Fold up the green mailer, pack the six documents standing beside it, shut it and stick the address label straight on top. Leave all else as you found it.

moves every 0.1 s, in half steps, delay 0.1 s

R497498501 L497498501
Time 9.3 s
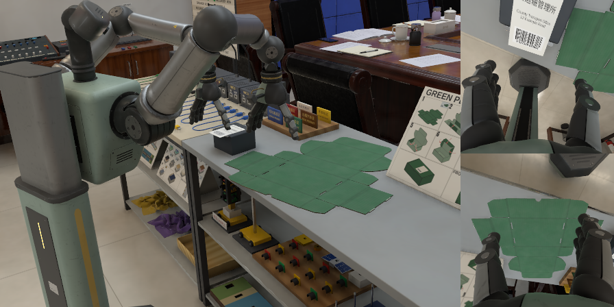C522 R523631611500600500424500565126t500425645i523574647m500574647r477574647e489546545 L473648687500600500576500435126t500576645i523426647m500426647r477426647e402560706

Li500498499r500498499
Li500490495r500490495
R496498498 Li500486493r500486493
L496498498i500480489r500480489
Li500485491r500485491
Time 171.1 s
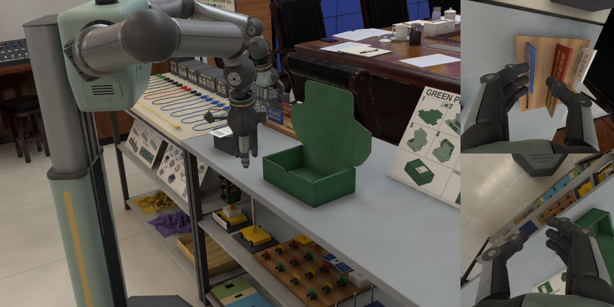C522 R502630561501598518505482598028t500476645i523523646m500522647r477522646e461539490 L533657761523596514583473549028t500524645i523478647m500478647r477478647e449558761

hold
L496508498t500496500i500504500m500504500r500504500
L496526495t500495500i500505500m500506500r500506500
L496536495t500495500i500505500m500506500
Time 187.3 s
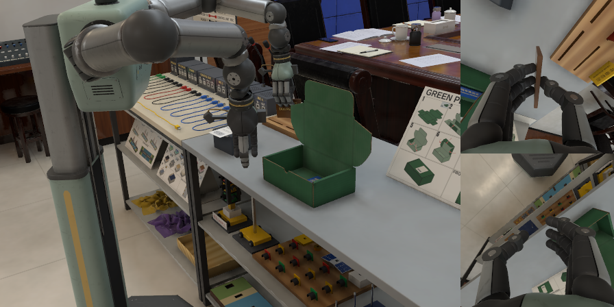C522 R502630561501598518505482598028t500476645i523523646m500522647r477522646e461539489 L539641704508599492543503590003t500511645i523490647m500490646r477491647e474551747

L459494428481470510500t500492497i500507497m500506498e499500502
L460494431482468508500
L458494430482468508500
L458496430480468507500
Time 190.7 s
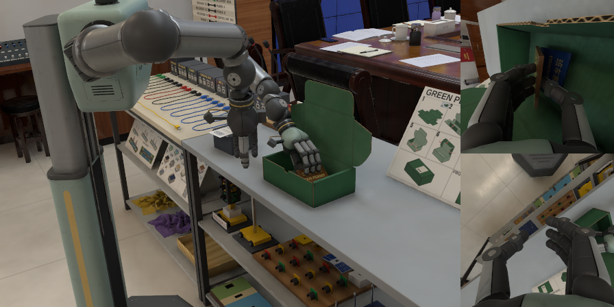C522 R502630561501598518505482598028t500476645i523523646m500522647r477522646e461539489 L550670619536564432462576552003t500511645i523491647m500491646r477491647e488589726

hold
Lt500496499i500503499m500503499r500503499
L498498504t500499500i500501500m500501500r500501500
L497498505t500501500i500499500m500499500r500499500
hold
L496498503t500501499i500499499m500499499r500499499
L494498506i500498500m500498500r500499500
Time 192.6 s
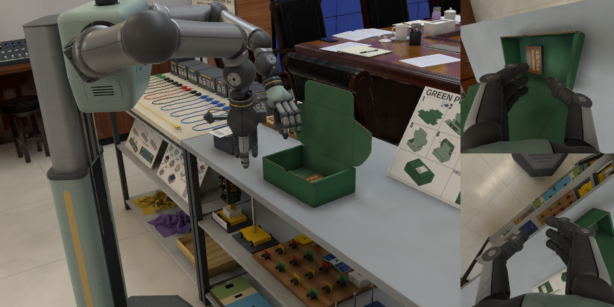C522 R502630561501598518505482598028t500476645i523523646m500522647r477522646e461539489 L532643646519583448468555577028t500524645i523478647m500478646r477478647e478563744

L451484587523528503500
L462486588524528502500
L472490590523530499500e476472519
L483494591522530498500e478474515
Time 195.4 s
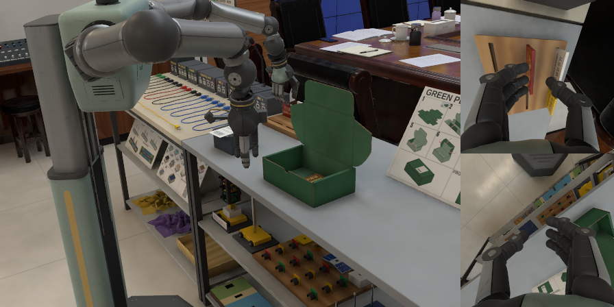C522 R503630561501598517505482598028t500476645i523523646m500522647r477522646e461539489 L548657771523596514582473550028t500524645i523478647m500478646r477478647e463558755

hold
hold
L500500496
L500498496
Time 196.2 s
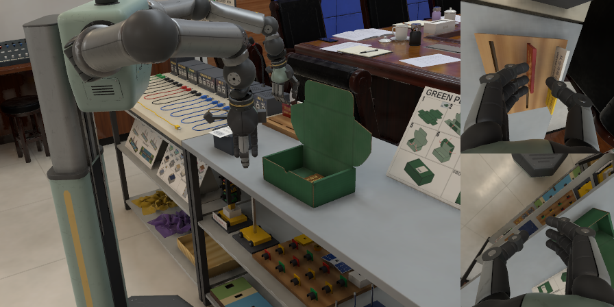C522 R502630561501598518505482598028t500476645i523523646m500522647r477522646e461539489 L548657770523596514582473550028t500524645i523478647m500478646r477478647e463558754

L497518496t500497500i500503500m500502500r500504500
L496538495500502500500t500495500i500505500m500504500r500506500
L497538496i500505500m500504500r500506500
L498526499t500495500i500505500m500504500r500506500
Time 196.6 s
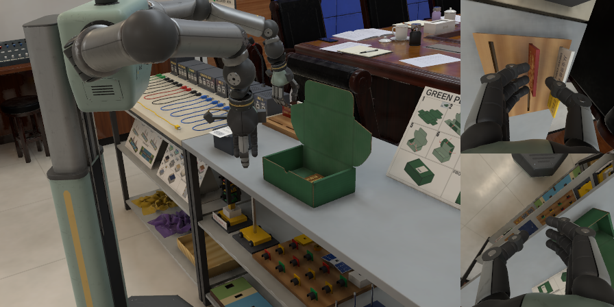C522 R502630561501598518505482598028t500476645i523523646m500522647r477522646e461539489 L548662770523596514583473550023t500521645i523481647m500480646r477482647e465560754

L496516498t500495500i500505500m500504500r500506500
L496510498t500495500i500505500m500504500r500506500
L498506499t500495500i500505500m500504500r500506499
L498504499t500495500i500505500m500504500r500506499
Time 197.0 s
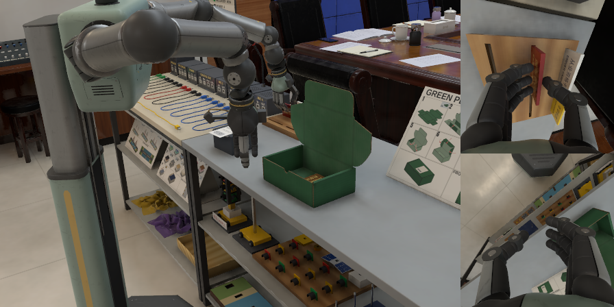C522 R502630561501598518505482598028t500476645i523523646m500522647r477522646e461539489 L548666770523596514582473550012t500515645i523487647m500486646r477489647e466562753

Lt500495500i500505500m500504500r500506500
Lt500501500i500505500m500504500r500501500
Lt500501500i500501500m500504501r500499500
L498496499m500504500
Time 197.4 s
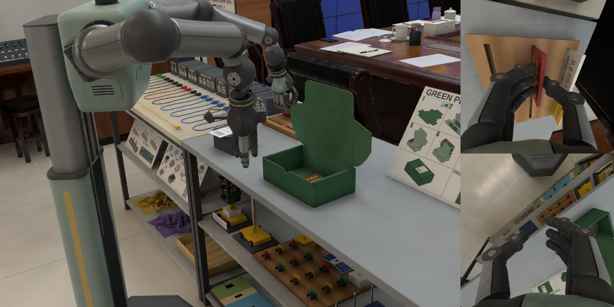C522 R502630561501598518505482598028t500476645i523523646m500522647r477522646e461539489 L548666770523596514583473550007t500515646i523491647m500489646r477491647e466562753

L498494499m500505500
L498490499t500496499i500503499m500501499r500502499
L496484498t500492497i500505498m500503498r500505498
L497478496t500488495i500507497m500505497r500506497
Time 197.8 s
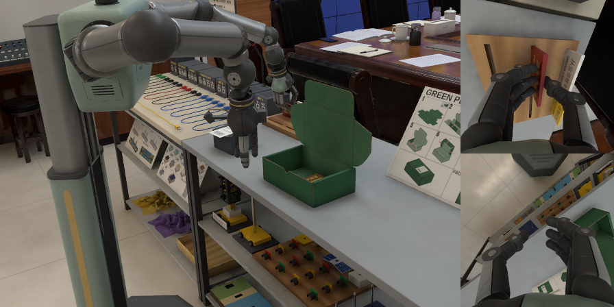C522 R502630561501598517505482598028t500476645i523523646m500522647r477522646e461539489 L548666770523596514583473550006t500515645i523491647m500491647r477491647e465561753

L499468497t500488495r500506498
L498458499
L497442501t500491496m500506498
L498434499i500507498r500506498
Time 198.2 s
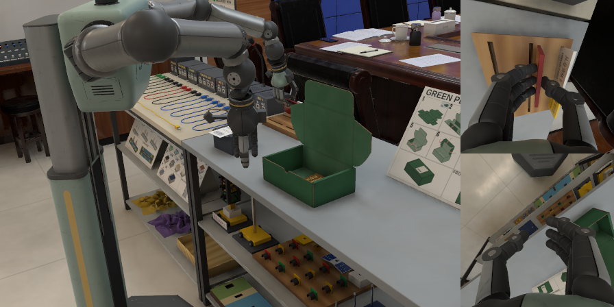C522 R502630561501598518505482598028t500476645i523523646m500522647r477522646e461539489 L548658770523596514582473550002t500512644i523492647m500492646r477491647e463558755

L498454499
L496482498
hold
hold
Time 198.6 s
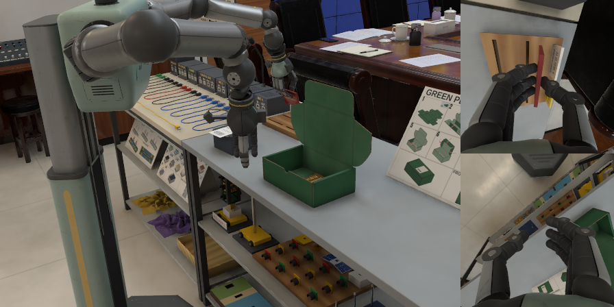C522 R502630561501598518505482598028t500476645i523523646m500522647r477522646e461539489 L548651770524596514582473550002t500512644i523492647m500492647r477492647e462557755

hold
hold
L496496500
hold
hold
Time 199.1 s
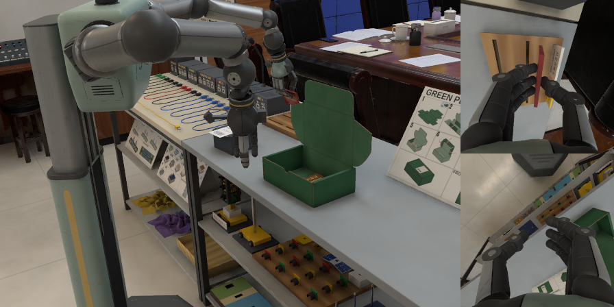C522 R502630561501598518505482598028t500476645i523523646m500522647r477522646e461539489 L548651770523596514582473550002t500512644i523492647m500492647r477492647e461557756

hold
L473468479t500492497i500506497r500507497
L450444457497496501500
L453452436492484502500e474484511
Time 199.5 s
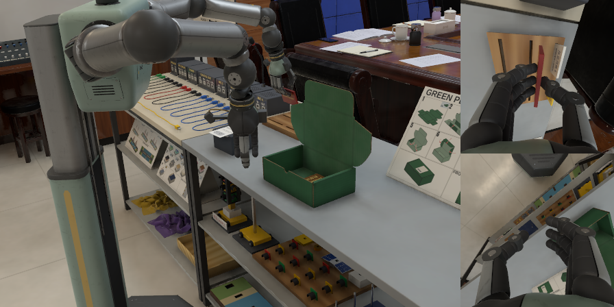C522 R502630561501598517505482598028t500476645i523523646m500522647r477522646e461539489 L542644764523596513581474552002t500512644i523492647m500492647r477492647e455555758

L465476418487476507500
L473490406484472509500
L477496404481468510500
L478496402481468510500
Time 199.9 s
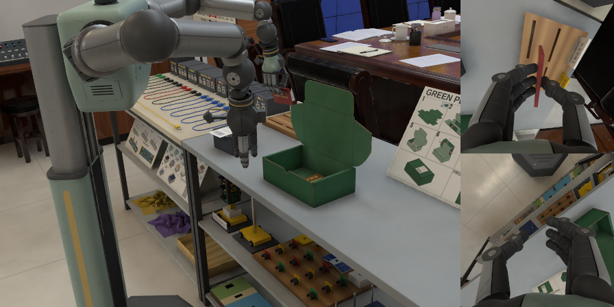C522 R503630561501598518505482598028t500476645i523523646m500522647r477522646e461539490 L537642744515599505568486571002t500512644i523492647m500492647r477492647e456554758

L475494403481468510500
L472494403482468508500
L474494404482470508500e523494487
L475494403481468510500e522490489
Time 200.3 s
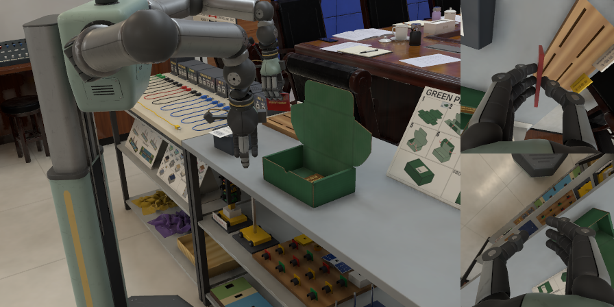C522 R502630561501598518505482598028t500476645i523523646m500522647r477522646e461539489 L532641725510599496553498585002t500512644i523492647m500492647r477492647e460553756

L478494406482468508500
L474496404482468508500
L473496406482470508500
L474494404482470508500
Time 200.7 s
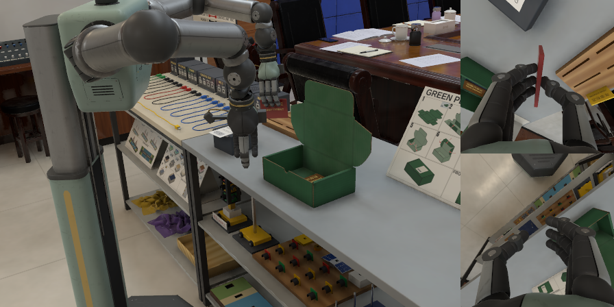C522 R502630561501598518505482598028t500476645i523523646m500522647r477522646e461539489 L527641705506599485530512594002t500512644i523492647m500492647r477492647e464554754

L475494407482470508500
L476494405479468509500
L476496405479468509500e516506491
L479496405482470508500e524502485
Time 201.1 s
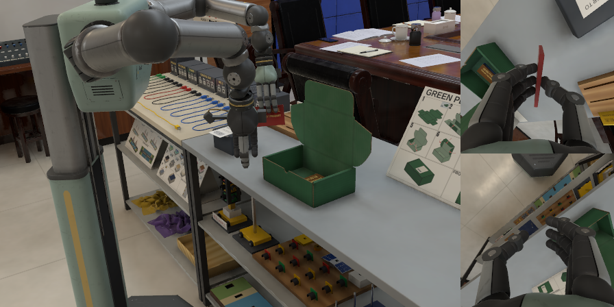C522 R502630561501598518505482598028t500476645i523523646m500522647r477522646e461539490 L523640684505596473506527596002t500512644i523492647m500492647r477492647e467555752

L487496407481470506500e523508483
L497500408479470505500e525514484
L509504412479472505500e530514478
L525502411478474502500
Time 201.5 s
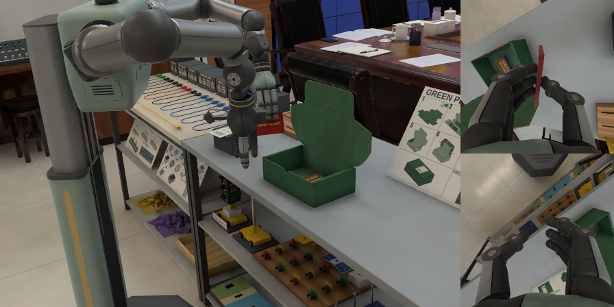C522 R502630561501598518505482598028t500476645i523523646m500522647r477522646e461539490 L523640664508592461484540591002t500512644i523492647m500492647r477492647e473557748

L536506412478476499500
L545508413479476498500
L551510414480476496500
L555508414478476495500
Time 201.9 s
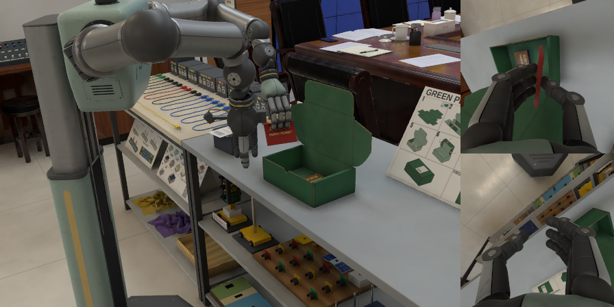C522 R502630561501598518505482598028t500476645i523523646m500522647r477522646e461539490 L533642644517585450469553579002t500512644i523492647m500492647r477492647e482563741

L556510417478476495500e537534456
L554516420478478495500e536534454
L548528428479480493500
L537550445480486491500
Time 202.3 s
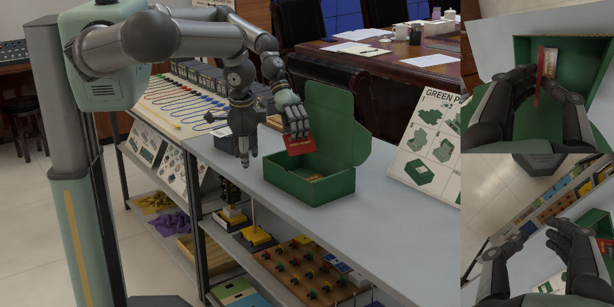C522 R502630561501598518505482598028t500476645i523523646m500522647r477522646e461539489 L545646626528575441459565564002t500512644i523492647m500492647r477492647e489571732

L523572465481492490500t500493498i500507497r500508497
L514582483483494489500
L506580492485496490500
L502566496e492546485
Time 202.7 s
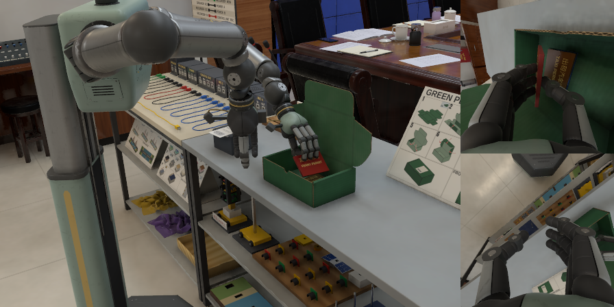C522 R502630561501598518505482598028t500476645i523523646m500522647r477522646e461539489 L549662620535566433461575553003t500513645i523492647m500492646r477493646e488585728

L501544503497500496500e498524487
L499522502e499512493
Le502504496
hold
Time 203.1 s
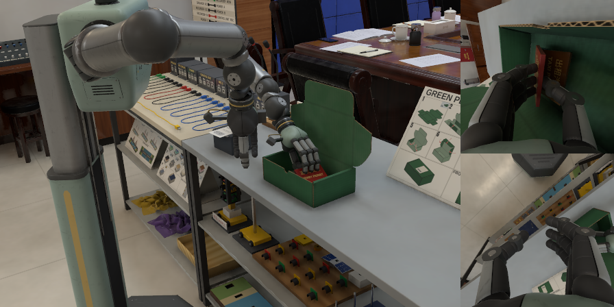C522 R502630561501598518505482598028t500476645i523523646m500522647r477522646e461539489 L549669620536564432462576552003t500513645i523493647m500493646r477493646e487588726

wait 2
L499498502
L500498504
L500498504
hold
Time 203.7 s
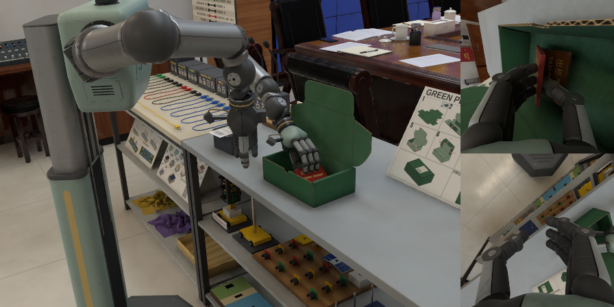C522 R502630561501598518505482598028t500476645i523523646m500522647r477522646e461539489 L549668620536564432462576552003t500513645i523493647m500493646r477493646e487588727

hold
L498498504t500495499i500503499m500502499r500503499
Lt500501500i500501500m500501500r500501500
L496498503i500499500m500499500r500499500
L496498503
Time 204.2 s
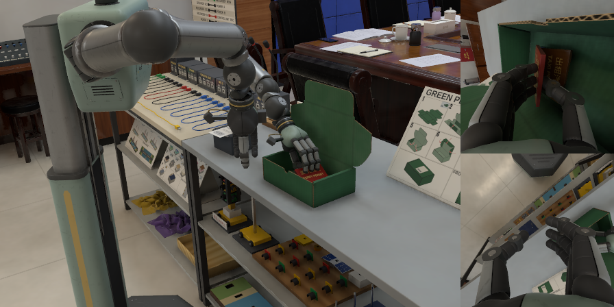C522 R502630561501598518505482598028t500476645i523523646m500522647r477522646e461539489 L549668621536564432462576552005t500515646i523492647m500492647r477493647e487588727

L495500504t500500499i500499500m500499500r500499500
L494498506t500501500i500498500m500498500r500498500
L488496518t500505500i500495500m500495500r500495500
L480488533t500508500i500490500m500490500r500490500
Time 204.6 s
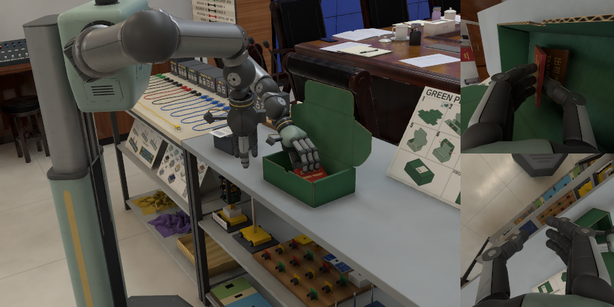C522 R502630561501598518505482598028t500476645i523523646m500522647r477522646e461539489 L548668622536564432462576552007t500516645i523490647m500491647r477491647e486588729

L479468534504500502500t500510500i500488500m500488500r500488500
L483442527509502505500t500507499
L485418524514504508500t500503499
L483410523518506509500t500500499e507432517
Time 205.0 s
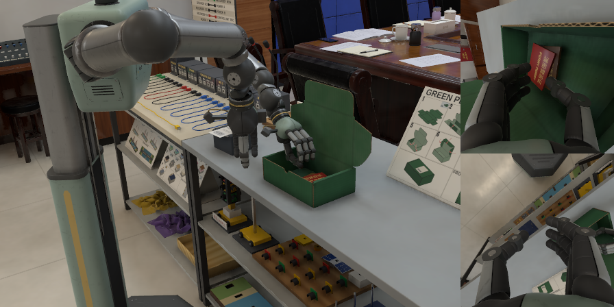C522 R502630561501598518505482598028t500476645i523523646m500522647r477522646e461539489 L545660628534568435461573556028t500525645i523479647m500479647r477479647e483580735

L474420536520510509500t500499500e501430519
L462440554521516507500e492436523
L451458574524522506500
L443474585527526505500
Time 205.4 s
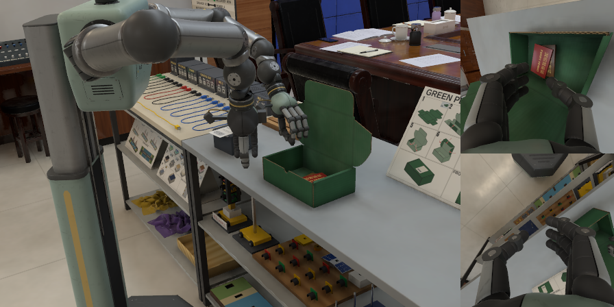C522 R502630561501598518505482598028t500476645i523523646m500522647r477522646e461539489 L536644640523580444464560571028t500524645i523478647m500478647r477478647e481566741

L441482589527528505500
L444486588526528503500
L456488586526530503500
L473490583526530503500
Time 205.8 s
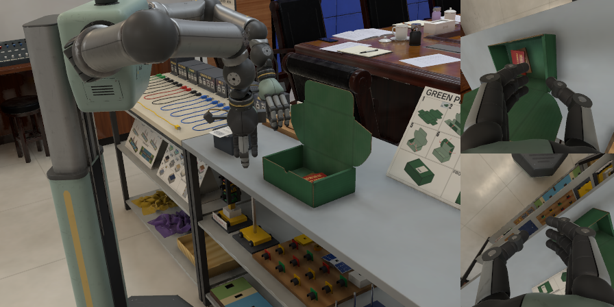C522 R502630561501598518505482598028t500476645i523523646m500522647r477522646e461539489 L526641657513588455477547585028t500524645i523478647m500478647r477478647e473560748

L492492582526528498500e494470503
L508498579523530494500
L525500579523530494500
L538504577522530493500
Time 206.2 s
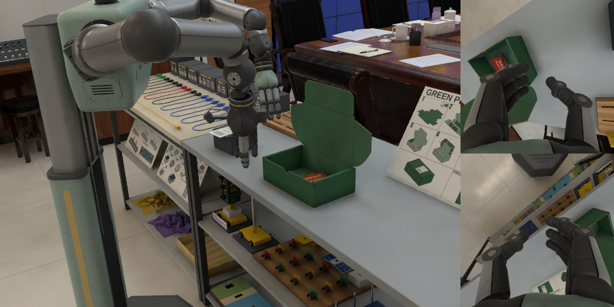C522 R502630561501598518505482598028t500476645i523523646m500522647r477522646e462539490 L525640675507595469498531595028t500524645i523478647m500478647r477478647e472555749

L546504575521530491500
L547506573522530489500
L547504573522530489500
L548504576524530490500
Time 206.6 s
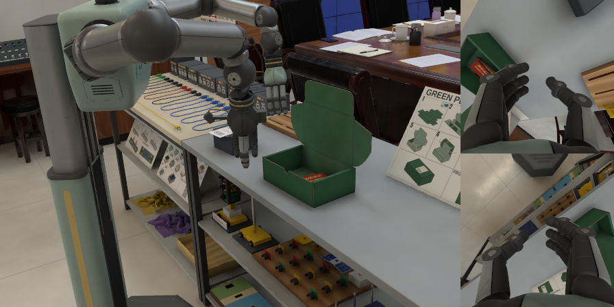C522 R502630561501598518505482598028t500476645i523523646m500522647r477522646e461539490 L535642692507598483522515596028t500524645i523478647m500478647r477478647e474553747

L546504575522530489500e514484487
L548506576523530487500e514490487
L547504573522530489500e513494489
L546506575522530489500
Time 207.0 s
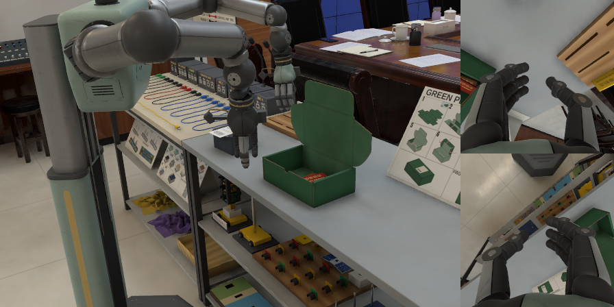C522 R502630561501598518505482598028t500476645i523523646m500522647r477522646e461539489 L546643709512599497544498590028t500524645i523478647m500478647r477478647e476551745

L547506573522530489500
L546504575523530487500
L545504572522528489500
L548504576522530489500
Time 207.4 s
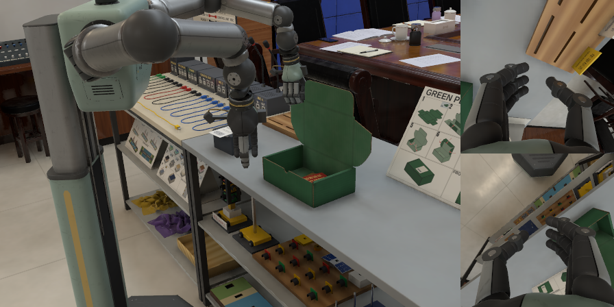C522 R502630561501598518505482598028t500476645i523523646m500522647r477522646e461539489 L556645725520598509562481576028t500524645i523478647m500478647r477478647e477551744

L546506575522530489500
L544506574520530488500
L547512568519526490500e513506489
L550522563516522491500e521514482
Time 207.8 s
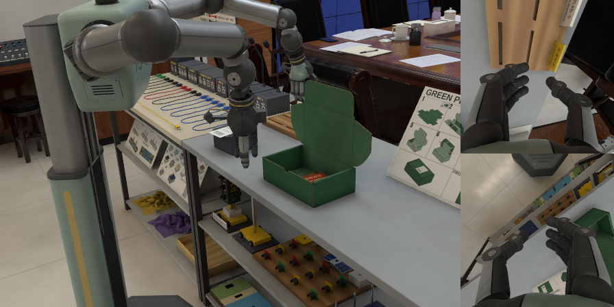C522 R502630561501598518505482598028t500476645i523523646m500522647r477522646e461539489 L567647742530594517575466556028t500524645i523478647m500478647r477478647e479552743

L558542554510514494500e540528463
L555558541505506496500
L537540520
L512512504
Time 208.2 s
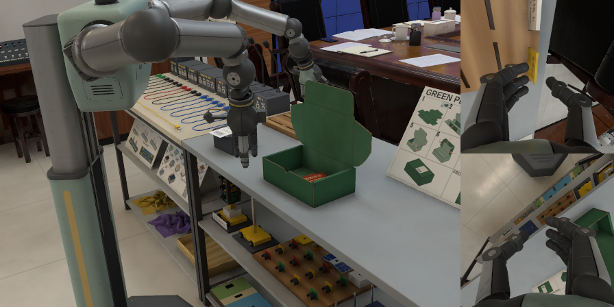C522 R502630561501598518505482598028t500476645i523523646m500522647r477522646e461539489 L579656754534592521579460547028t500524645i523478647m500478647r477478647e486559736

hold
L495496497
L496502498t500498500i500503500m500502500r500502500
L498520499t500495500i500506500m500505500r500506500
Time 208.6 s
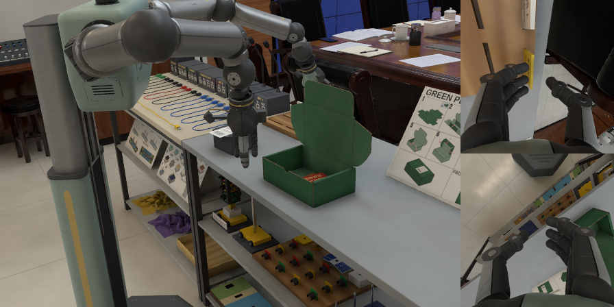C522 R502630561501598518505482598028t500476645i523523646m500522647r477522646e461539489 L579657754535591521578459547028t500524645i523478647m500478647r477478647e486559736

L498536499500502500500m500505500
L498536499t500495500i500506500m500505500r500506500
L496528500t500495500i500506500m500505500r500506500
L496518498t500495500i500506500m500505500r500506500
